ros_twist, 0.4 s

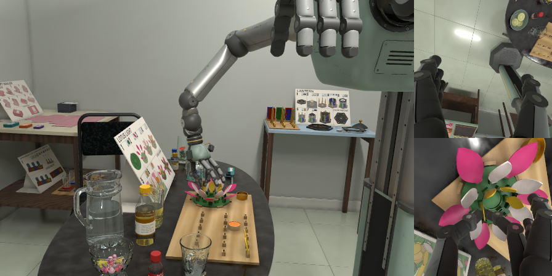R 369 -440 71, -20 20 -96, -71 65 28, 0, tips 0 -9 145, 23 78 145, 0 6 146, -23 78 145. L 376 413 550, 0 0 -100, 0 -100 0, 126, tips 0 76 145, 23 -74 147, 0 -74 147, -23 -74 147. Base. Camera 537 823 530, -14 -97 -22, -99 13 3

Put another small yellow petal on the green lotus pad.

right_twist: {linear: {x: 0.001, y: 0.001, z: -0.017}, angular: {x: 0.00, y: 0.00, z: 0.00}}
right_gripper: {position: 0.000}
right_thumb: {thumb_x: 0.000, thumb_y: 0.000, thumb_z: 0.000}
right_index: {index_x: 0.000, index_y: 0.000, index_z: 0.000}
right_middle: {middle_x: 0.000, middle_y: 0.000, middle_z: 0.000}
right_ring: {ring_x: 0.000, ring_y: 0.000, ring_z: 0.000}
left_twist: {linear: {x: 0.000, y: 0.000, z: 0.000}, angular: {x: 0.00, y: 0.00, z: 0.00}}
left_gripper: {position: 0.126}
left_thumb: {thumb_x: 0.000, thumb_y: 0.000, thumb_z: 0.000}
left_index: {index_x: 0.000, index_y: 0.000, index_z: 0.000}
left_middle: {middle_x: 0.000, middle_y: 0.000, middle_z: 0.000}
left_ring: {ring_x: 0.000, ring_y: 0.000, ring_z: 0.000}
cmd_vel: {linear: {x: 0.000, y: 0.000}, angular: {z: 0.000}}
